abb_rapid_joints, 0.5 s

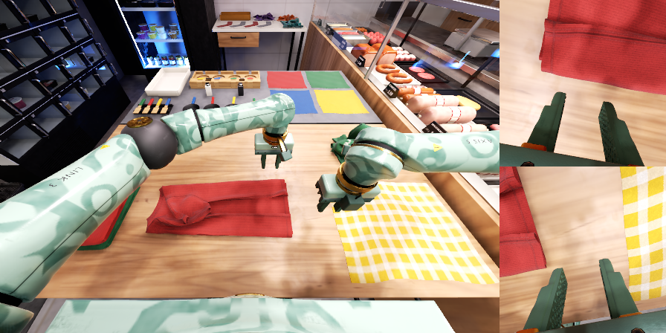R joints 101 56 -107 137 -127 94 52, 339 -212 937, 0 0 -100, 1 -100 0, 35. L joints 85 -6 -88 61 111 -105 -80, 509 -71 906, -1 0 -100, -1 100 0, 36. Torso joints 322. Base. Head 0 52. Camera 148 -2 1351, 62 0 -78, 0 -100 0
T_ROB_R: MoveAbsJ [101.4,56.1,-107.0,136.7,-127.3,94.4,52.4], vmax, fine, tool0;
T_ROB_R: g_MoveTo 34.6;
T_ROB_L: MoveAbsJ [85.5,-5.5,-88.1,60.7,111.5,-105.0,-79.7], vmax, fine, tool0;
T_ROB_L: g_MoveTo 35.6;
Set_torso [322.0];
Set_base [0.0,0.0,0.0];
Set_head [0.1,51.6];

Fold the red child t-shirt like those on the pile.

T_ROB_R: MoveAbsJ [101.4,56.2,-107.0,136.7,-127.3,94.4,52.2], vmax, fine, tool0;
T_ROB_L: MoveAbsJ [85.4,-5.7,-88.1,60.4,111.4,-105.0,-79.8], vmax, fine, tool0;
Set_base [1.0,-13.9,0.0];
Set_head [0.3,51.6];
